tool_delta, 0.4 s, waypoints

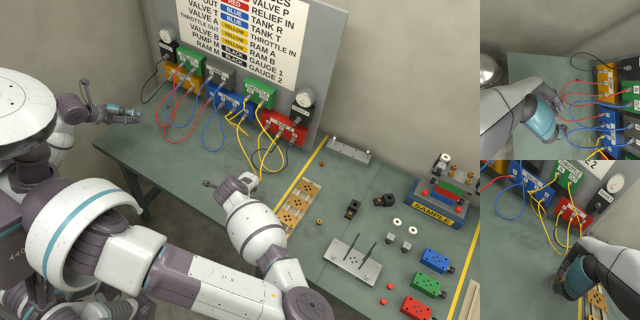R 39 1205 720, 2 100 3, 56 -4 83, 4, tips 22 41 153, 24 75 154, 9 56 79. L -381 1068 995, 94 30 19, 35 -82 -46, 30, tips 22 -33 153, 34 -83 155, 9 -83 154. Base. Camera 2067, 1 80 59, 100 -2 0

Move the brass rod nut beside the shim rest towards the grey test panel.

R558549502500500500496t501512496i502489497m500500500 L500500499500500500499t500500500i500500500m500500500 B500500500
